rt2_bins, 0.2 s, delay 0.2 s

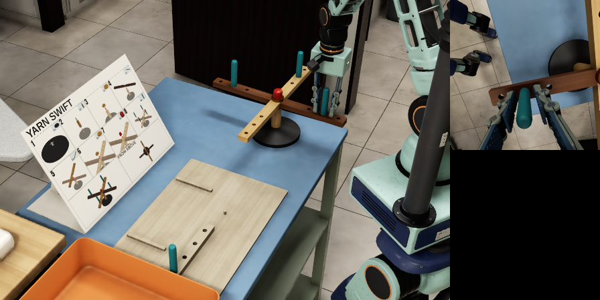R 434 1 148, -1 0 -100, 81 58 0, 34. Base. Camera -788 954 1191, 70 -36 -62, -46 -89 1

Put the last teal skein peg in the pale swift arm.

0 128 128 152 128 128 128 193 128 128 128
